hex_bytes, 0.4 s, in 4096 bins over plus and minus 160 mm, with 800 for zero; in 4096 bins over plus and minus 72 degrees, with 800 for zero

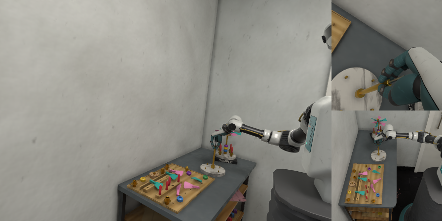R 375 372 1277, 0 100 0, -71 0 70, 2, tips 17 40 124, 23 55 124, 6 59 125, -10 42 56, -22 42 51. Base. Camera 545, 1 12 99, 100 -9 0

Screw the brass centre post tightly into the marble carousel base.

80680C8047FC800C96FFF7F77EA80480080080080080080080480D7FF800800800800800800
